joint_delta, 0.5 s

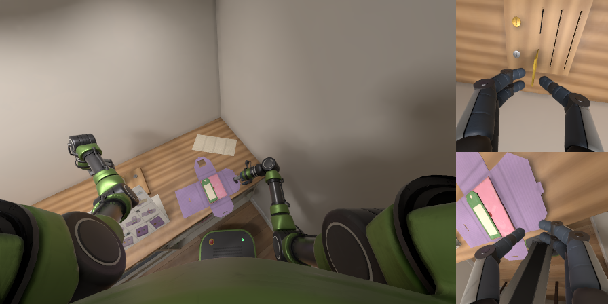R joints 3 -4 91 59 -92 81, 433 -95 907, 3 33 -94, 8 -94 -32, 22, tips 0 -20 146, 12 19 147, -12 19 147. L joints 41 33 65 -33 -90 -104, 498 639 1009, 5 -10 -99, -49 86 -11, 22, tips 0 20 145, 12 -19 146, -12 -19 146. Torso joints 785. Base. Camera 103 -2 1776, 53 -3 -85, -6 -100 0

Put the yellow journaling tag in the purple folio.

R500500500500500500501t500500500i500500500m500500500 L499499471500525517500t500500500i500500500m500500500
